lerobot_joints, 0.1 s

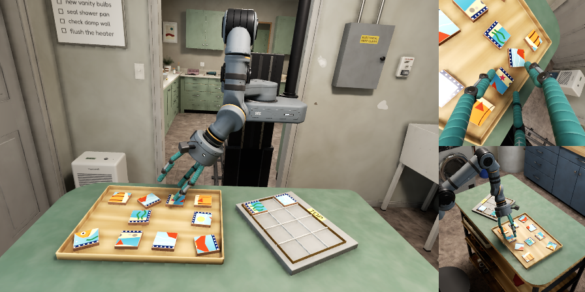R joints 55 -49 53 119 109 -41 86, 453 -334 64, -4 -57 -82, -3 -82 57, 76. Torso joints 869. Base. Camera 1117 -240 475, -93 6 -37, 4 100 6
{"j1.pos": 55.4, "j2.pos": -49.1, "j3.pos": 52.8, "j4.pos": 119.4, "j5.pos": 109.0, "j6.pos": -41.2, "j7.pos": 86.1, "grip.pos": 59, "t1.pos": 869.5, "forward.pos": 0.0, "left.pos": 0.0, "turn_left.pos": 0.0}

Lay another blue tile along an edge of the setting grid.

{"j1.pos": 56.2, "j2.pos": -49.7, "j3.pos": 54.5, "j4.pos": 118.3, "j5.pos": 107.6, "j6.pos": -41.2, "j7.pos": 87.9, "grip.pos": 59, "t1.pos": 869.5, "forward.pos": 0.0, "left.pos": 0.0, "turn_left.pos": 0.0}
